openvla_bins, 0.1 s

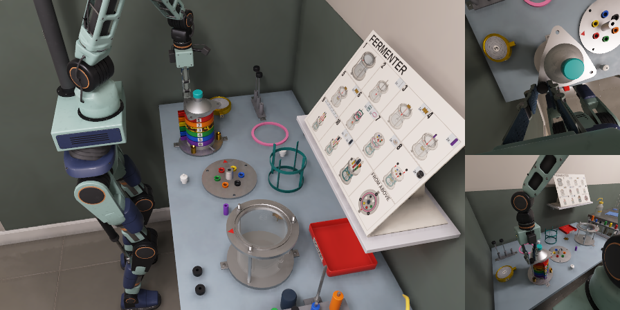R -173 -243 1558, 0 75 66, 19 65 -74, 25. Base. Camera 1065, 0 -75 -67

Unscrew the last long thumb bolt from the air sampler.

128 128 128 128 128 127 1 128 128 128
